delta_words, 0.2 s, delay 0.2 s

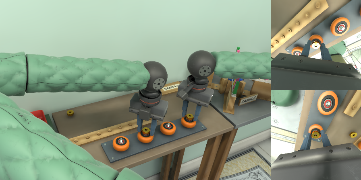R 230 613 731, 0 100 0, -87 1 49, 33. L 70 614 649, 0 100 0, 93 0 -36, 33. Camera 667, 3 57 82, 100 -6 0

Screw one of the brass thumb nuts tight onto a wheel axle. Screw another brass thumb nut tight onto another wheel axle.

R right 0 ccw 53 L right 0 ccw 54
